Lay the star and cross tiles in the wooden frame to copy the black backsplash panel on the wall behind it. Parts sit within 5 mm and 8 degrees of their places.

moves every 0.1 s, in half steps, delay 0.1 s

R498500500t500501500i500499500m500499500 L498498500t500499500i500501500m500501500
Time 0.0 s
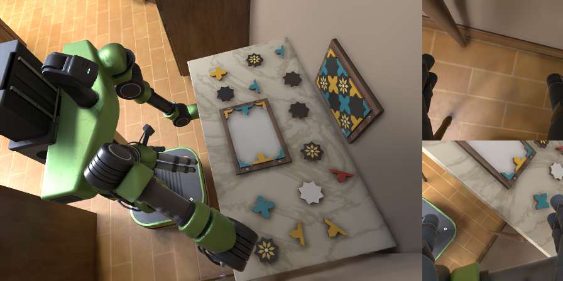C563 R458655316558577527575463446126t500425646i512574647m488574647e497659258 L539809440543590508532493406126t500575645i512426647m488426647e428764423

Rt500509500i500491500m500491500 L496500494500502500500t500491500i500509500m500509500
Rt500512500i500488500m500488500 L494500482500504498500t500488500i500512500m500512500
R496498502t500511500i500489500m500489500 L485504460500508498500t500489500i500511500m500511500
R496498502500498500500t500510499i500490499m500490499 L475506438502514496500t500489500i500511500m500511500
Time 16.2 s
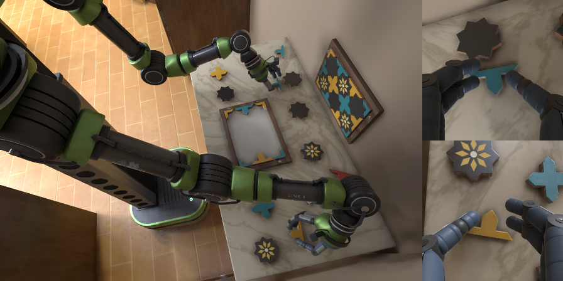C563 R545695266444583500471480594030t500476645i512523647m488523647e485640294 L547697414565574514495523403029t500524645i512477646m488477646e426665415

L498524502
L498518500
L498510500
L498506500
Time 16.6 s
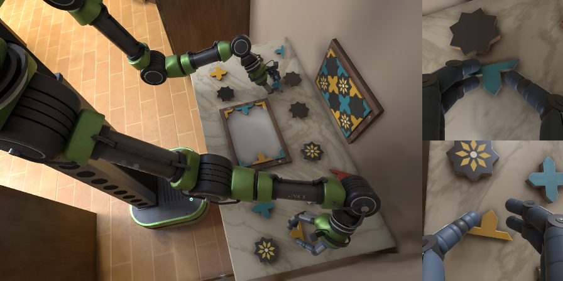C563 R545695266444583500471480594030t500476645i512523647m488523647e485640294 L547702414565574514495523403029t500524645i512477646m488477646e426666415

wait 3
L498500502
L498502502
hold
hold
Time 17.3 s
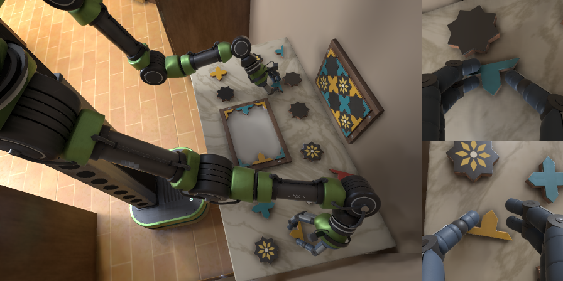C563 R545695266444583501471480594030t500476645i512523647m488523647e485640294 L547703414566574514495523403029t500524645i512477646m488477646e426666415

Lt500496500i500504500m500504500
hold
Lt500496500i500504500m500504500
Lt500496500i500504500m500504500
L498500500t500496500i500504500m500504500
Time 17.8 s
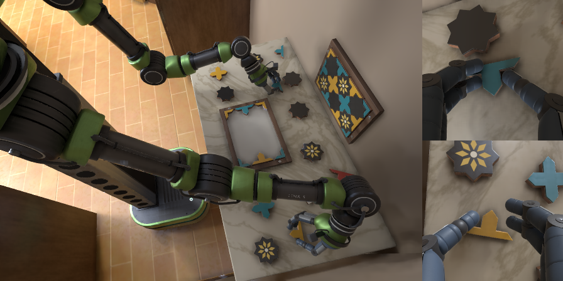C563 R545695266444583500471480594030t500476645i512523647m488523647e485640294 L547703414565574514495523403020t500519645i512482646m488481646e426666415

Lt500500501i500499500m500500501
Lt500491497i500506498m500507498
Lt500483492i500513495m500515494
L498494502t500478488i500517493m500520491
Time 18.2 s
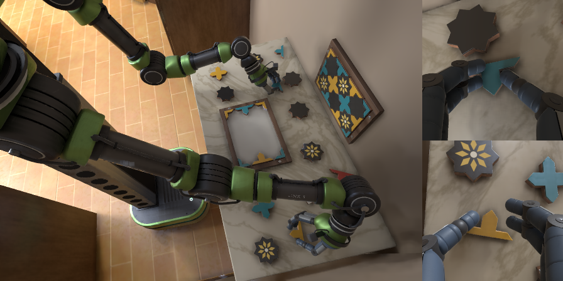C563 R545695266444583500471480594030t500476645i512523647m488523647e485640294 L547703414565574514495523403015t500516645i512485645m488482647e426666415

L498486502t500486494i500508497m500516494
L496472498t500494499i500499501m500515495
L496460492t500498501i500494503
L490450474t500498500m500515495
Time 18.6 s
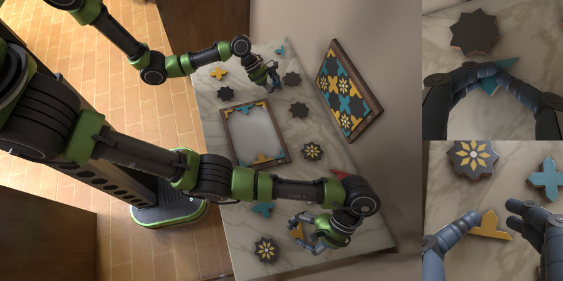C563 R545695266444583500471480594030t500476645i512523647m488523647e485640294 L547699414565574514495523403009t500514644i512494643m488481647e426666415

L479446450500498500500m500513496
L471448422i500497501m500510496
L463456399500498500500t500495498m500509497
L458468385498498498500t500496498i500498501
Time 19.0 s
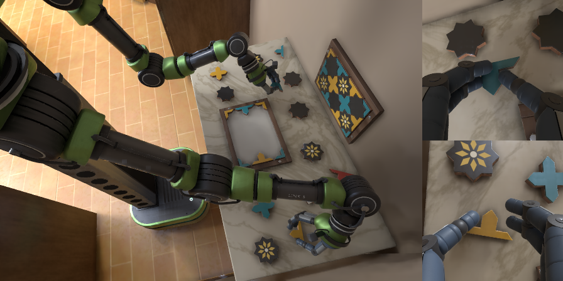C563 R545695266444583500471480594030t500476645i512523647m488523647e485640294 L543691402565574515496523403012t500516645i512490644m488482647e423666412

L454486379498496498500t500496499
L454506381
L458520389500498500500
L465528406500498500500t500494498i500501500
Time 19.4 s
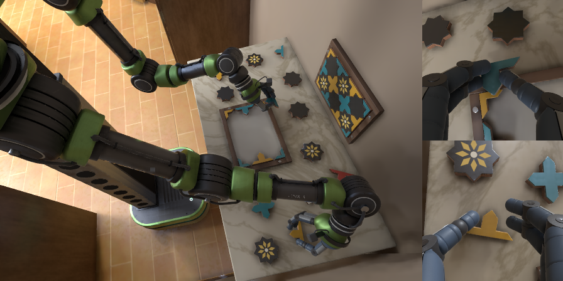C563 R545695266444583500471480594030t500476645i512523647m488523647e485640294 L535691381565574516498523403013t500516645i512489645m488482647e418668407

L475526432
L483518460
hold
Lt500495498i500499500
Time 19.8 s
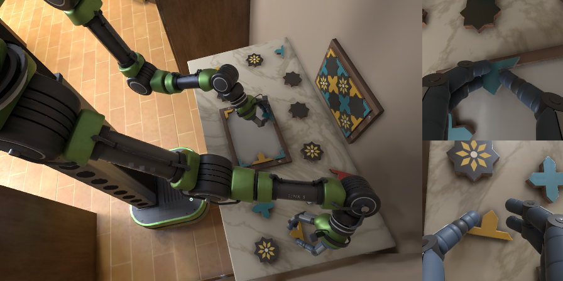C563 R545695266444583500471480594030t500476645i512523647m488523647e485640294 L532694371565574517499523403012t500516645i512490645m488482647e416668405

L496500500
Lt500496499
hold
R498504500 L498502500
R498516498 L498506500498504500500t500494498
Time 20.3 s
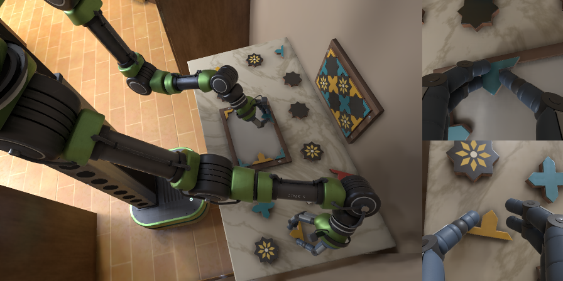C563 R545695266444583500471480594030t500476645i512523647m488523647e486640294 L532694371565574516498523403013t500516645i512489645m488483647e416668405

R498526498498502500500 L498514500
R498530500 L498518500500504500500
R498526502 L498520500
R498518502 L498518500
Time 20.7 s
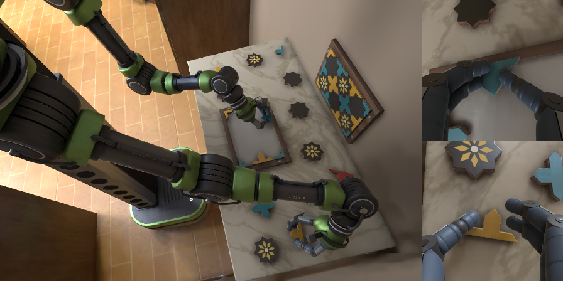C563 R545700266444583500472481594030t500476645i512523647m488523647e487638294 L532697371565574515496523403013t500516645i512489645m488483647e415668406

R498512502 L496516502
L496512502
R498502500 L498506502
hold
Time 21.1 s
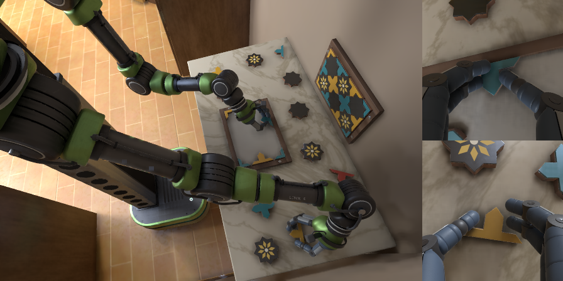C563 R545703266444583500472481594030t500476645i512523647m488523647e487638294 L532700371565574515496523403013t500516645i512489645m488483647e415668406

hold
R496498502t500500501
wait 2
R496500502 Lt500498499m500504498
R496502502 Lt500500501m500501500
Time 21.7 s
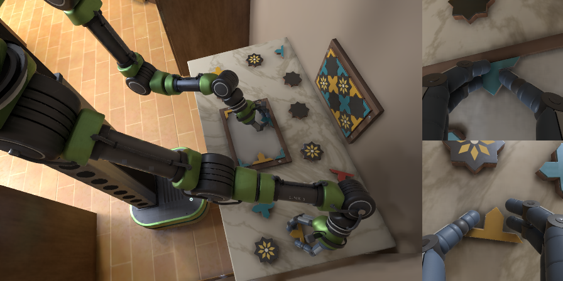C563 R546703266444583500472481594030t500476646i512523647m488523647e487638294 L532700371565574515496523403013t500516645i512489645m488482647e415668406

Lt500502500i500498500m500499500
Lt500503500i500497500m500497500
Lt500503499i500496500m500497500
hold
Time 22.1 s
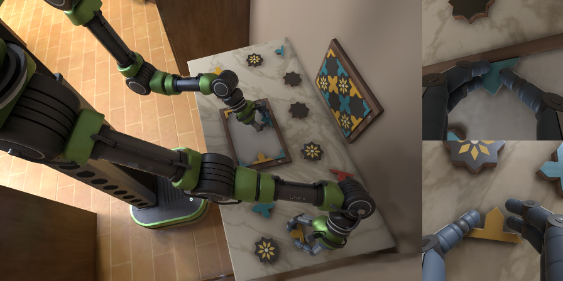C563 R546703266444583500472481594030t500476646i512523647m488523647e487638294 L532700371565574515496523403018t500519645i512487645m488480647e415668406

R496502502 Lt500502500i500495501m500499500
Li500495502
L500500502m500501500
Rt500499500 L502500502i500497501
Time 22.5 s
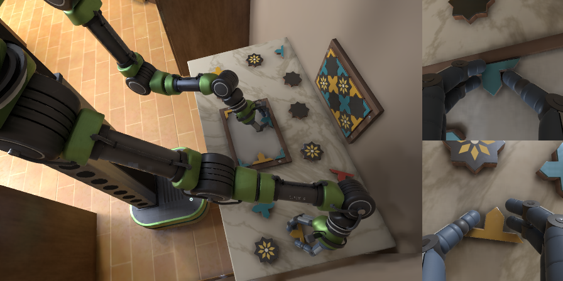C563 R546703266444583500472481594030t500476646i512523647m488523647e487638294 L532700371565574515496523403023t500521645i512482646m488479647e415668406

L506498502
L508498504
Li500499500
L504498502m500499500
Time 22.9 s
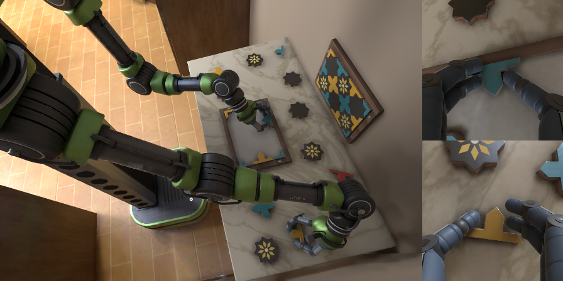C563 R545703266444583500472481594030t500476645i512523647m488523647e487638294 L533700371565574515496523403023t500521645i512480646m488481646e416668406

L500492500
L496484500
L496476506500498500500m500498501
L498470518500494500500
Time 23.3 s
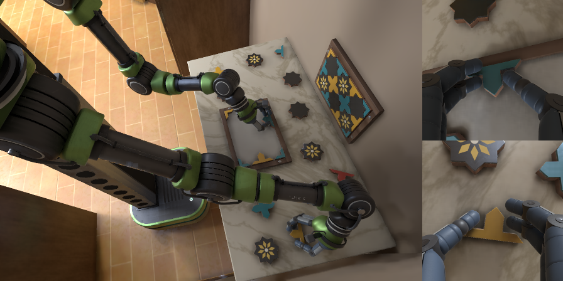C563 R546703266444583500472481594030t500476645i512523647m488523647e487638294 L533699371565574515496523403024t500521645i512480646m488480646e416668406

L511466544500482500500
L521466572502470502500
L533466604504458502500m500501499
L540468623504450502500
